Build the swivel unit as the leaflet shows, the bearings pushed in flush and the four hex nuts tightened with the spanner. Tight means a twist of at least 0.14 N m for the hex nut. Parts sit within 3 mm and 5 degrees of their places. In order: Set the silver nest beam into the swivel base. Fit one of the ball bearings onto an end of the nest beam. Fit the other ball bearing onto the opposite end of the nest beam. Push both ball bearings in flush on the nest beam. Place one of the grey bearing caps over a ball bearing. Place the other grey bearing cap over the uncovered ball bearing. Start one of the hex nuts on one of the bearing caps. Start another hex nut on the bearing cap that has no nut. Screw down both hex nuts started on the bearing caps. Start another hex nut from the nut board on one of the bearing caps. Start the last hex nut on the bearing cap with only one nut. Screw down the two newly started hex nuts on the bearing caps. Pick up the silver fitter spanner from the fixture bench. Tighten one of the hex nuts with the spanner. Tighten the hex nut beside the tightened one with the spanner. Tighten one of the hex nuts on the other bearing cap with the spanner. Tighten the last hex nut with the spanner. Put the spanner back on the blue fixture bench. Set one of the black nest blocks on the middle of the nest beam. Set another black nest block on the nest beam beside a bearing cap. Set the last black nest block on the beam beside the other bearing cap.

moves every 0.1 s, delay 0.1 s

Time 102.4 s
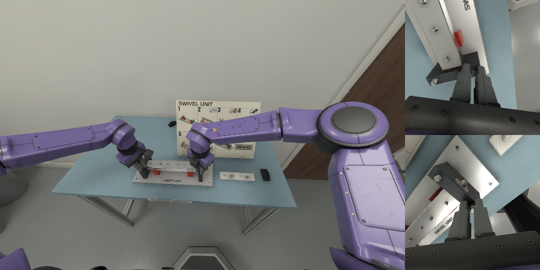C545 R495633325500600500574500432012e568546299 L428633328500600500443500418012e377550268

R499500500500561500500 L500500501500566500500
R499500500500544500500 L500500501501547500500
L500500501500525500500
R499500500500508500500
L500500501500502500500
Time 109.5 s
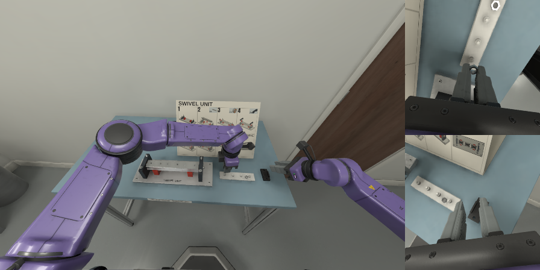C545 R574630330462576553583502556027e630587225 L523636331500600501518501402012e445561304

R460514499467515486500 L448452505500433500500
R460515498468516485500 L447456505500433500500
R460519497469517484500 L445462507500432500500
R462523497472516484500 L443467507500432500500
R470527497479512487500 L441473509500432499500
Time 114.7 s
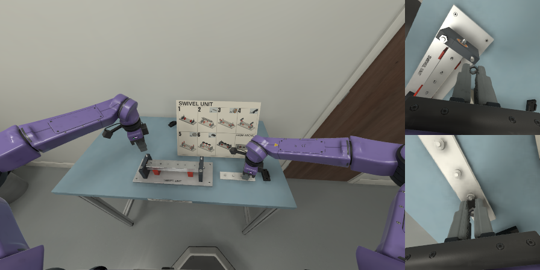C545 R548650328500600500535500594012e608557283 L430621346500600500454500589012e381559278

R476466505500484500500 L503522503501469500500
R461463509500474500500 L502522501501483500500
R448461512500465500500 L500516500
R439463514500459500500 L499509500
R434466515500456500500 L499502501500500499500
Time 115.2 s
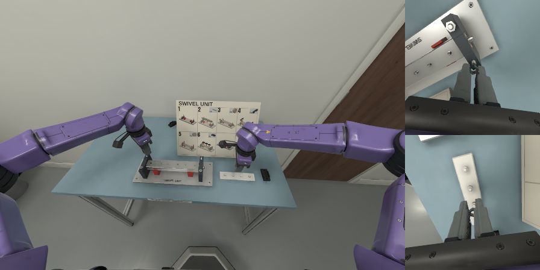C545 R535636331500600500505500600012e601550286 L431629347499600500427499568012e381563280

R432469515500454500500
R431473515500453500500
R431477515500453501500
R436488514500457501500
R445500513500463501500
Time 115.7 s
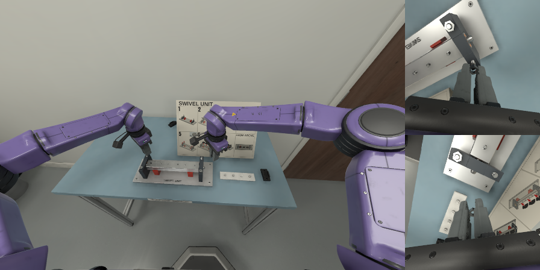C545 R507624337501600500442501581012e579546296 L431629347500600500427500568012e381563280

R463513508500475501500
R480520505501486501500
R494517502
R500510501
hold
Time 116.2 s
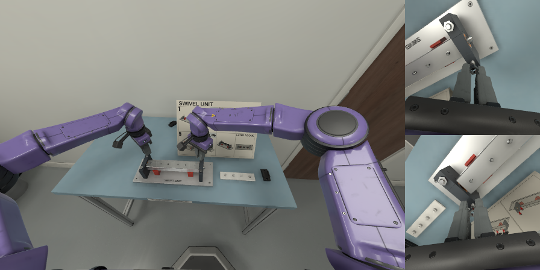C545 R494628340500600500421500561012e565550300 L431629347500600500427500568012e381563280

L500500499
hold
hold
R501502500 L501502500
R500505499 L501505500
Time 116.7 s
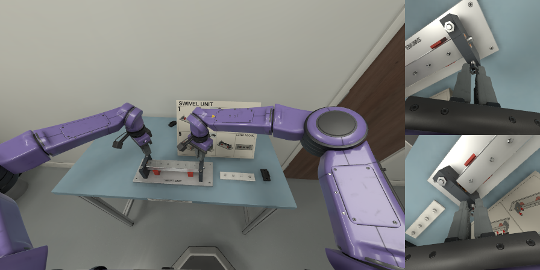C545 R494629340500600500421500561012e565550301 L431629347500600500427500568012e381563280

R500507499 L501507500
R500508499 L500508500
R500508500 L500508500
R500508500 L500507500
hold
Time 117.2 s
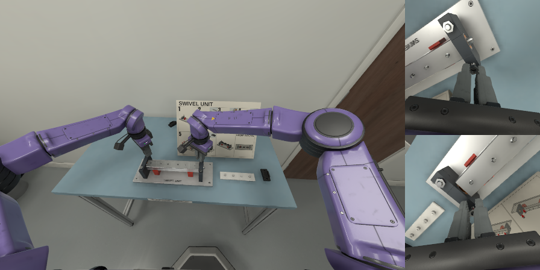C545 R494631340500600500421500562012e565552301 L431632347500600500427500568012e381564280

L500503501
L501500501500500500500
R499500499 L501500501
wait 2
R498500500500519500500 L502500499500523500500
R497500502500539500500 L503500497500547500500
